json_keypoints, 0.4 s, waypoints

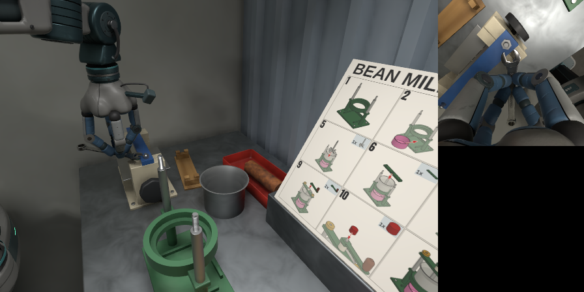R 434 39 149, -2 4 -100, -100 4 3, 9, tips 0 -12 159, 16 0 159, 0 17 156, -14 0 156. Base. Camera 364 -529 431, 45 75 -48, 85 -53 -2
{"arm": {"points": [436.8, 34.7, 268.6, 448.4, 38.5, 148.4, 419.4, 39.6, 149.1], "thumb": [0.0, -11.5, 158.8], "index": [15.7, 0.0, 158.6], "middle": [0.0, 16.6, 156.2], "ring": [-13.6, 0.0, 155.7]}, "base": [0.0, 0.0, 0.000]}

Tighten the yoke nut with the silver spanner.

{"arm": {"points": [435.7, 32.1, 268.8, 442.6, 36.4, 148.7, 422.6, 36.2, 149.2], "thumb": [0.0, 15.2, 141.8], "index": [-21.2, 0.0, 132.6], "middle": [0.0, -13.2, 136.2], "ring": [15.2, 0.0, 135.6]}, "base": [0.1, 0.0, -0.001]}
